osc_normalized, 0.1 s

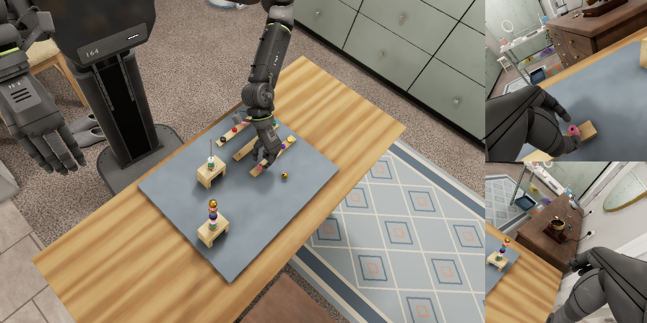R 499 -218 447, 0 0 -100, 100 0 0, 81, tips 13 -10 103, 18 89 104, 3 90 105, -11 90 102, -24 88 86. L 560 188 55, 4 -31 -95, -99 -15 0, 13, tips 13 -21 104, 13 -57 106, 5 -36 62, -8 -34 55, -18 -33 50. Base. Camera 873 -192 892, -36 35 -87, 61 79 7

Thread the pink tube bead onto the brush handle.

[0.000, 0.000, 0.000, 0.000, 0.000, 0.000, -1.00, 0.000, 0.000, 0.000, 0.000, 0.000, 0.000, 0.000, 0.000, 0.000, 0.000, 0.000, 0.000, 0.000, 0.000, 0.000, -0.001, 0.000, -0.033, 0.000, 0.000, 0.000, 0.69, 0.000, 0.000, 0.000, 0.000, 0.000, 0.000, 0.000, 0.000, 0.000, 0.000, 0.000, 0.000, 0.000, 0.000, 0.000, 0.000, 0.000, 0.000]
